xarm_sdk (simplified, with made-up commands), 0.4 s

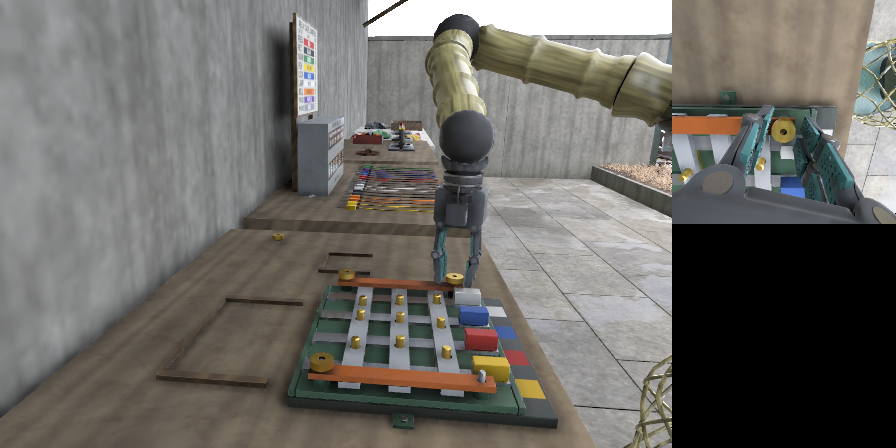R 594 -114 70, 0 -1 -100, -86 51 -1, 38. Base. Camera 907 664 373, -13 -96 -26, -99 13 1
arm.set_servo_cartesian([594.0, -113.8, 70.5, -179.6, -0.2, -120.5])
arm.set_gripper_position(290)
base.move(0.0, 0.0, 0.0)

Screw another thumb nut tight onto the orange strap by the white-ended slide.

arm.set_servo_cartesian([593.7, -114.3, 71.1, -179.6, -0.1, -147.6])
arm.set_gripper_position(2)
base.move(0.1, 0.0, 0.0)
